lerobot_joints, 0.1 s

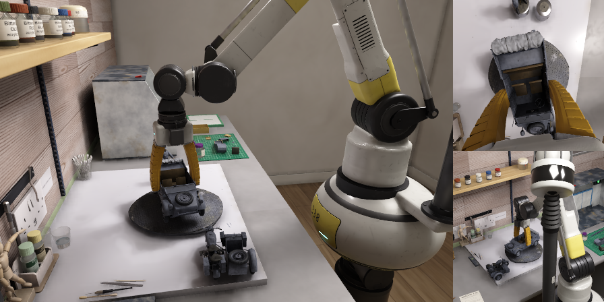R joints 5 28 136 0 90 75, 543 -47 81, 0 0 -100, -98 -18 0, 80. Torso joints 29. Camera 556 715 467, -17 -92 -36, -98 18 1
{"j1.pos": 5.2, "j2.pos": 27.9, "j3.pos": 136.4, "j4.pos": -0.1, "j5.pos": 89.8, "j6.pos": 74.5, "grip.pos": 72, "t1.pos": 28.8}

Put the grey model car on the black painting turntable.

{"j1.pos": 5.0, "j2.pos": 28.3, "j3.pos": 137.8, "j4.pos": 0.0, "j5.pos": 90.1, "j6.pos": 74.7, "grip.pos": 69, "t1.pos": 28.9}
